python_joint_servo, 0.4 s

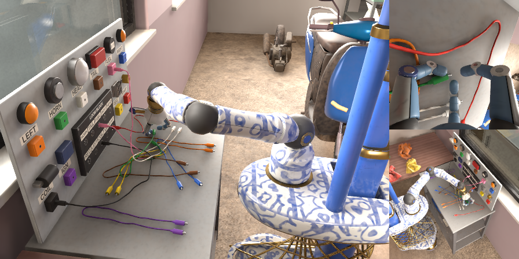R joints -31 71 -80 95 70 51 52, 595 -231 10, 21 -42 -88, -40 -86 32, 27, tips 0 -23 131, 19 11 130, -18 10 131. Torso joints 420. Base. Camera 265 972 742, 11 -85 -51, -99 -13 1
arm.servo_j([-0.544, 1.245, -1.395, 1.656, 1.221, 0.883, 0.907])
arm.gripper.move(0.027)
arm.move_thumb(0.000, -0.023, 0.131)
arm.move_index(0.019, 0.011, 0.130)
arm.move_middle(-0.018, 0.010, 0.131)
torso.move(0.420)
base.move(0.000, 0.000, 0.000)

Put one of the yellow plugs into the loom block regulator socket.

arm.servo_j([-0.597, 1.227, -1.441, 1.684, 1.183, 0.902, 0.969])
arm.gripper.move(0.021)
arm.move_thumb(0.000, -0.018, 0.133)
arm.move_index(0.016, 0.009, 0.133)
arm.move_middle(-0.016, 0.009, 0.133)
